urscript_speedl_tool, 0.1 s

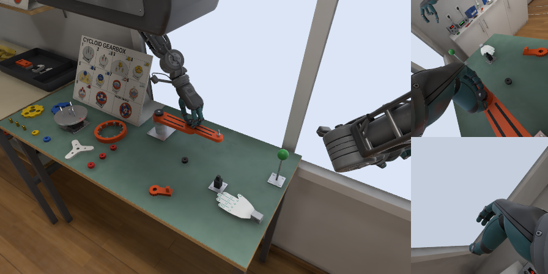R 436 453 459, 53 82 21, 76 -57 32, 55, tips 15 12 124, 24 82 125, 6 81 125, -10 41 66. L -57 635 817, -1 100 0, -70 -1 71, 30, tips 15 -24 124, 23 -69 125, 6 -69 125, -10 -41 58. Base. Camera 1555, 0 66 75, 100 0 0

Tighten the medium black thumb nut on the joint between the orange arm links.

speedl(in_tool([0.000, 0.000, 0.000, 0.00, 0.00, 0.00]), a=5) # right
rq_move(111) # right
set_thumb([0.000, 0.000, 0.000]) # right
set_index([0.000, 0.000, 0.000]) # right
set_middle([0.000, 0.000, 0.000]) # right
set_ring([0.000, 0.000, 0.000]) # right
speedl(in_tool([-0.006, 0.002, -0.001, 0.02, -0.01, -1.84]), a=5) # left
rq_move(169) # left
set_thumb([0.000, 0.000, 0.000]) # left
set_index([0.000, 0.000, 0.000]) # left
set_middle([0.000, -0.011, 0.000]) # left
set_ring([0.000, 0.005, 0.021]) # left
set_base([0.000, 0.000, 0.00])
